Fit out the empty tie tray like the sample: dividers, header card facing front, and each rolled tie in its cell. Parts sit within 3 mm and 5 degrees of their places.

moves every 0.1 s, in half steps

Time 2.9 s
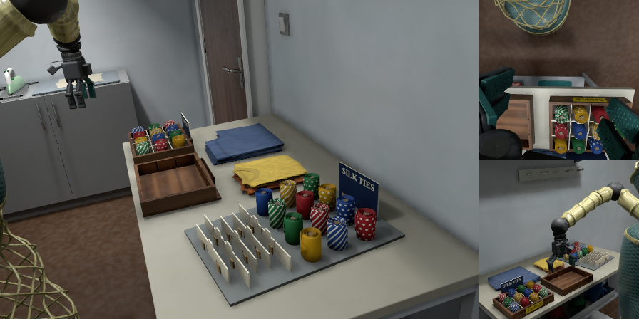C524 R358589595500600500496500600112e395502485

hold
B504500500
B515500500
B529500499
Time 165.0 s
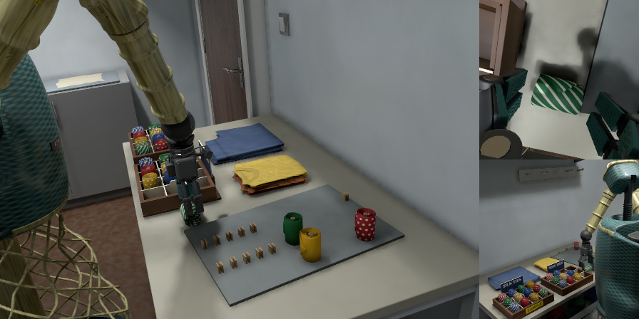C524 R452642503500600501529501404090e431485439

R501446494511530504500
R501478491514538508500
R502496489514542511500
R503498490514542511500
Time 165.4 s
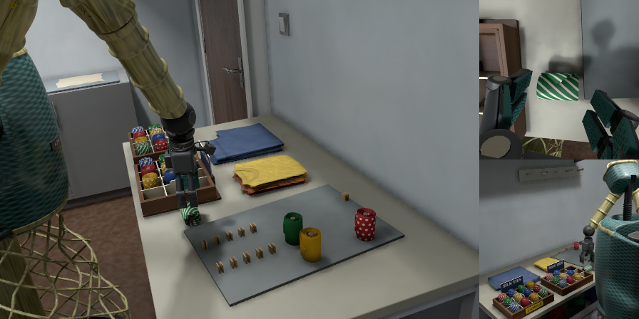C524 R453635501496599510503510401080e426484426

R501498491514542511500
R501496491514540511500
R502496489513540513500e488516453
R500498488512542514500
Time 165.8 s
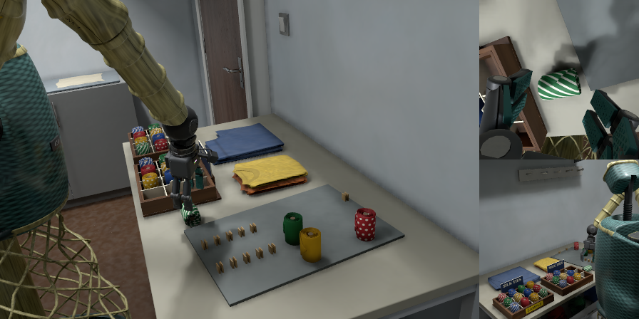C524 R453634499492597524468520407080e424488415

R499498490511542516500
R501496491512540519500
R502496489512538519500
R502496489512538519500
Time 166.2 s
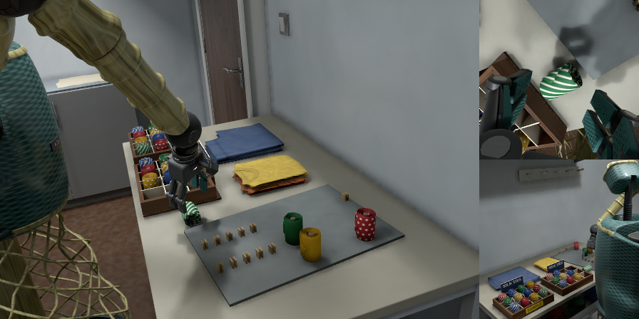C524 R453634497489594534443521421080e422493404

R501496491511538521500
R501496491510538522500
R501496491510538522500e488542442
R501496491509538524500e486550433
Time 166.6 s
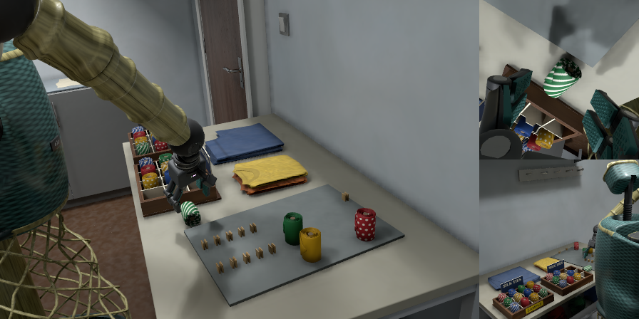C524 R454632495485588546417514446080e419500393

R500496488509536524500e485558432
R499500490507532523500e485554440
R500508493506526520500e492554451
R500518496505518515500e498552461
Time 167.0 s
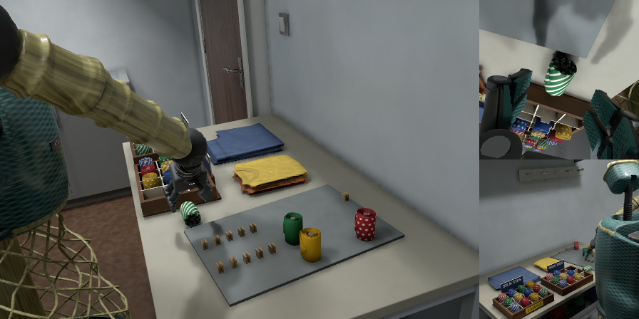C524 R454633493482583553407503464080e417511380

R501524498504510509500e505540480
R498526499e509524494
R499518502500502500500e507512500
R499510502
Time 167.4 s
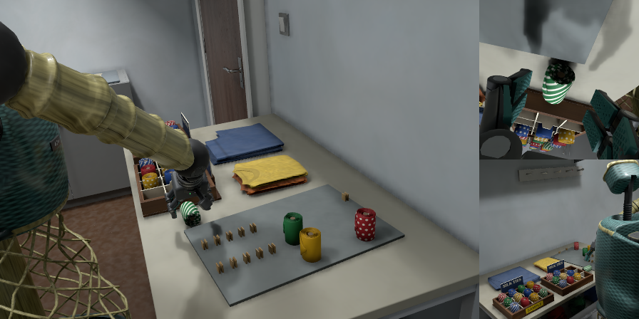C524 R454638492482581555405500469080e418518378

hold
hold
hold
hold
R499510509500498500500
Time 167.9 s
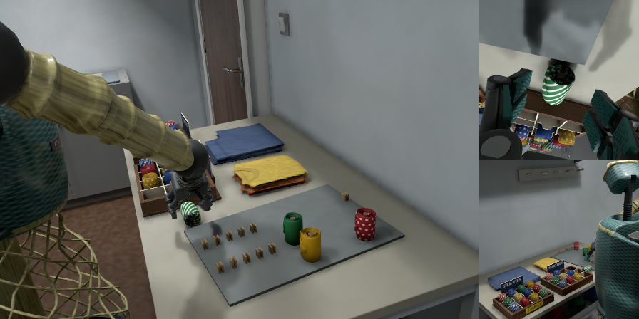C524 R454638492482581555405500469080e418518378

R498522520500496500500
R498532527500496500500
R496536530500496500500
R494534529
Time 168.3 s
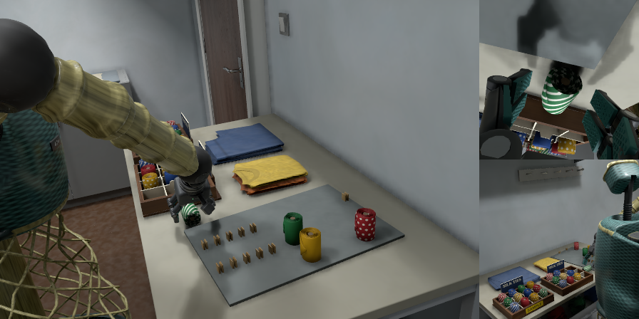C524 R453645498480581555406500466080e425521383

R493532524500498500500
R493524515
R494516510
R496508507
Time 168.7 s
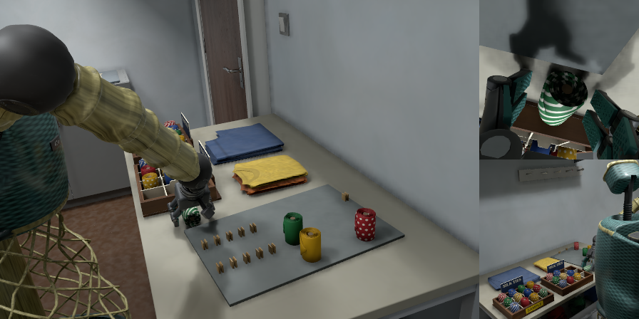C524 R452650501479581554406500465080e429523387

hold
R499502502
R500500500500500500465
R500500500
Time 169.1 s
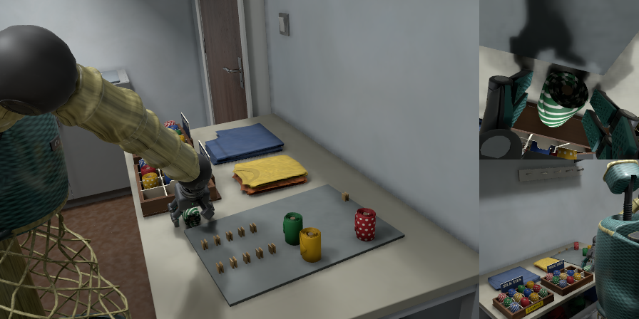C524 R452650501479581554406500465070e430524387

hold
hold
hold
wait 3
Re499506495
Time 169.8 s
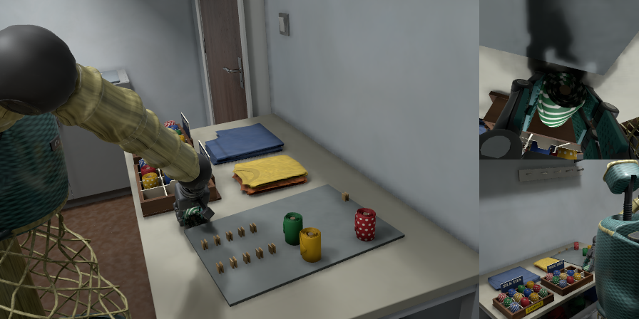C524 R452650501480581554406500465048e430524387

R499500502e495522481
Re493538473
Re490544466
Re488546465
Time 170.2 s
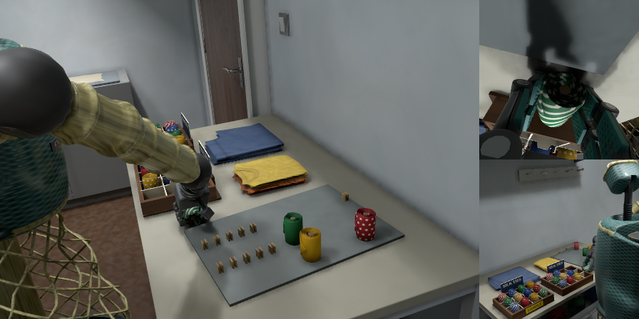C524 R452650501480581554406500465048e428530382

R500492500e489536472
R500472500e485506479
R502444501497500498500e480468490
R503418499490500497500e477432507
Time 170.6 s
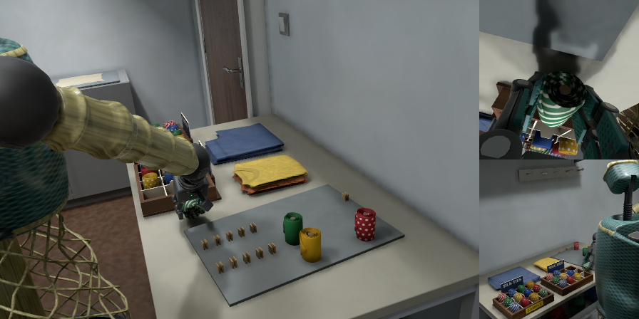C524 R452642501480582553406500465048e425531378

R505418496481500493500e481402531
R509446494468500490500e497384566
R511474490461500488500
R514488488457500486500
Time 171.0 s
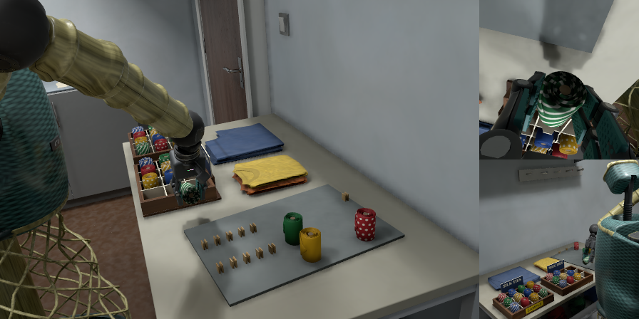C524 R454632499487593533406499466048e423509389

R515494486455500485500
R514494485455500485500
R513494487455500485500
R513494487455500485500
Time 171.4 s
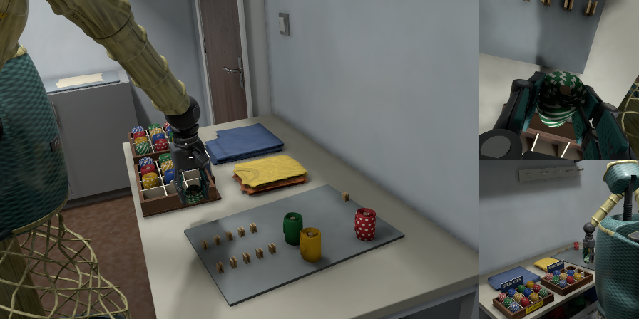C524 R457631496498600502406498466048e425487417

R513494487455500485500
R513494487458502484500
R513494487458502484500
R513494487456500483500
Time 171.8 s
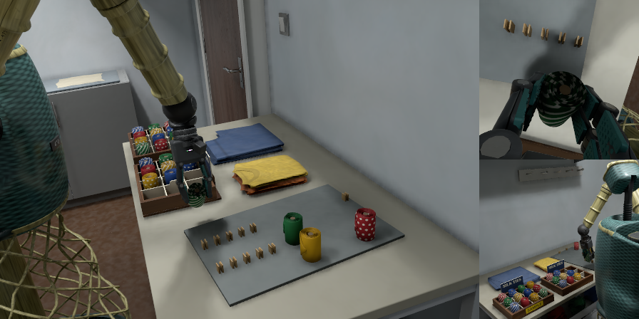C524 R459630492508596472405499468048e423475448

R513494487455500485500
R512492488455500485500
R511494486457500486500e495510625
R511494486458500484500e500520612
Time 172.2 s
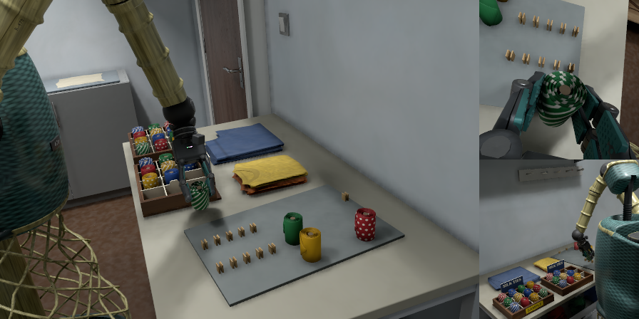C524 R462629489518581444405499468048e421473478

R513500487458500484500e501530618
R512512488458500484500e508546622
R509532494465500488500e534564579
R505554496477500491500e563578519
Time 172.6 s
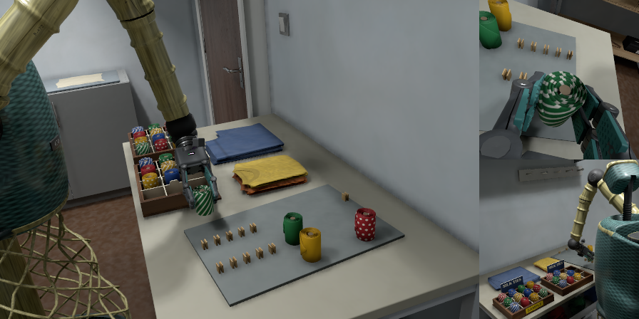C524 R464633487525561425405500469048e424482498

R504562493489500496500e567574489
R501550494e544552494
R499528502498500499500e520528505
R495514504e509514505
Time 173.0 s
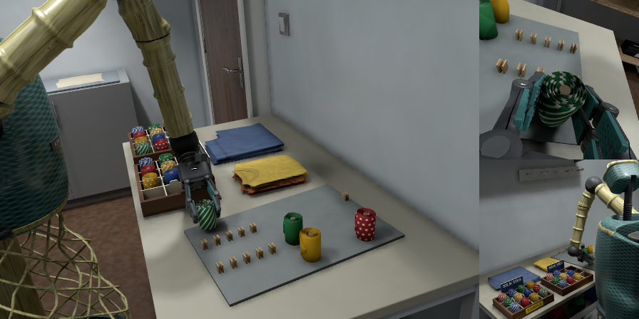C524 R464642487525558422405500469048e434494498

hold
hold
hold
hold
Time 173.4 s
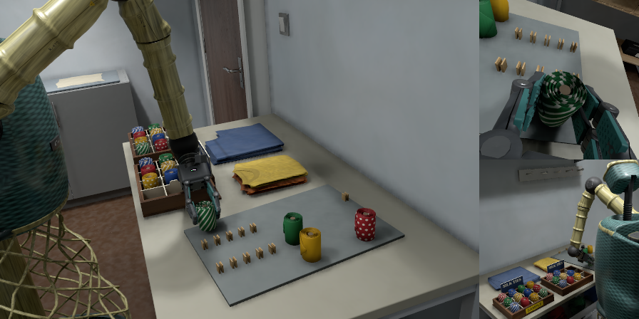C524 R464642486525558423405500469048e435495498

hold
R500502500
R500504500
R500506500
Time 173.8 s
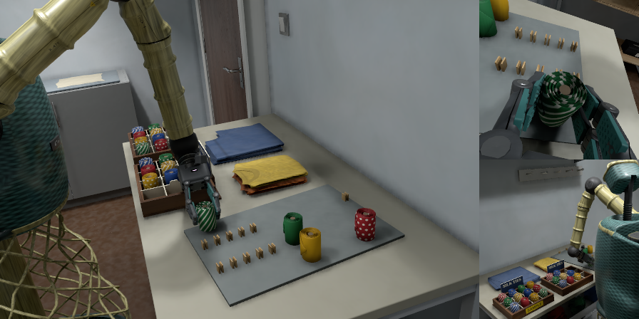C524 R464643486525558423405500469048e435495498

R500508500
R500510500
R499508502
R499508502e498504511
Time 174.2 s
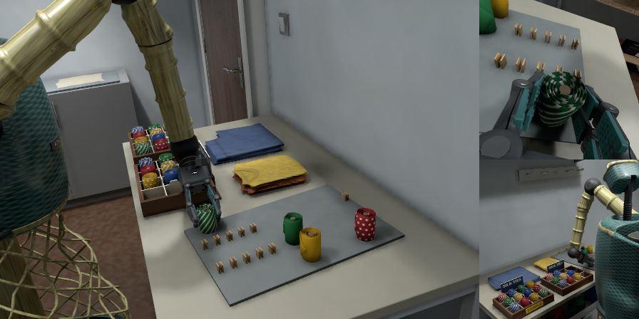C524 R464645487525558423405500469048e436497499

R499508502e496504519
R500500500e500500500
hold
hold
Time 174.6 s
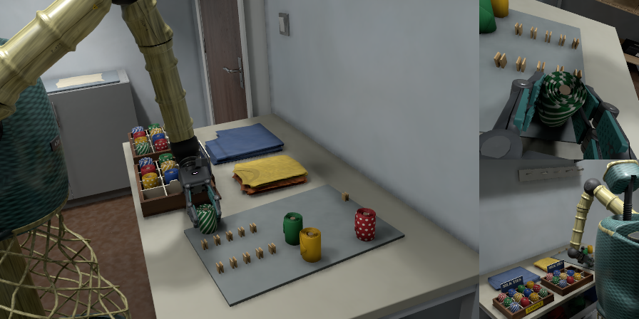C524 R464645487525558423405500469048e436497500

hold
hold
hold
R500500500500500500515
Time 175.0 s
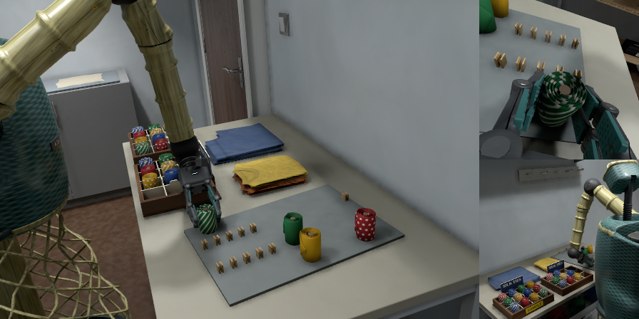C524 R464645486525558423405500469048e436497500

hold
hold
hold
hold
hold
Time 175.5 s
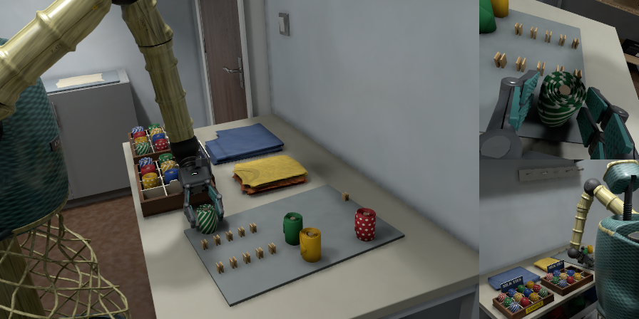C524 R464645486525558423405500469064e436497500

R499478502
R499450502
R500412500
R499392497502498504500
